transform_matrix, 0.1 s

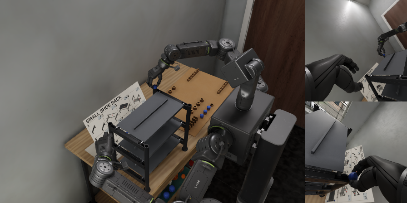R 546 -69 356, 0 3 -100, 50 87 3, 15, tips 12 26 104, 20 54 105, 5 53 104, -9 36 47, -18 35 42. L 407 415 442, 30 -61 -73, -61 47 -64, 31, tips 8 -18 104, 18 -61 105, 4 -62 105, -8 -34 56, -18 -33 50. Base. Camera -205 983 1407, 44 -60 -67, -81 -59 0
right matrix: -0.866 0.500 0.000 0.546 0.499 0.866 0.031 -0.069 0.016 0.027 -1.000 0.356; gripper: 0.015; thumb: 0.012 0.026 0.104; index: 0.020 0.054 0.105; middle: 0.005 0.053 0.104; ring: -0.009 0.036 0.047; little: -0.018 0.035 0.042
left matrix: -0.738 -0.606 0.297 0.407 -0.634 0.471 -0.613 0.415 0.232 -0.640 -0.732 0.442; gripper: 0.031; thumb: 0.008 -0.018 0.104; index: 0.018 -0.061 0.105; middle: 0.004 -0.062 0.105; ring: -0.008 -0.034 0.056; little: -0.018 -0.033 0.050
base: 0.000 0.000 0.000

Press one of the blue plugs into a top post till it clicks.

right matrix: -0.867 0.499 -0.007 0.545 0.498 0.867 0.026 -0.069 0.019 0.019 -1.000 0.357; gripper: 0.000; thumb: 0.016 0.051 0.093; index: 0.018 0.040 0.100; middle: 0.005 0.041 0.099; ring: -0.009 0.037 0.046; little: -0.018 0.035 0.043
left matrix: -0.738 -0.607 0.296 0.408 -0.634 0.472 -0.612 0.415 0.232 -0.640 -0.733 0.442; thumb: 0.008 -0.017 0.104; index: 0.018 -0.062 0.105; ring: -0.008 -0.034 0.055; little: -0.017 -0.033 0.050
